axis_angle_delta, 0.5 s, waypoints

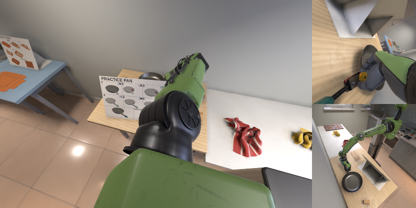R 143 -736 70, 15 -35 -92, 83 55 -8, 25, tips 15 25 124, 24 64 126, 6 66 125, -10 40 64. Base. Head -74 56. Camera 69 -70 700, 15 -54 -83, -96 -27 0

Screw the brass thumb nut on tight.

position: 0.0 -0.1 0.0; rotation: 0.43 0.25 -0.87 10.6; gripper: 1.0; thumb: 0.1 1.0 -0.2; index: -0.1 -0.5 -0.1; middle: 0.0 -0.4 -0.1; ring: 0.0 0.1 -0.5
base: 0.0 0.0 0.0
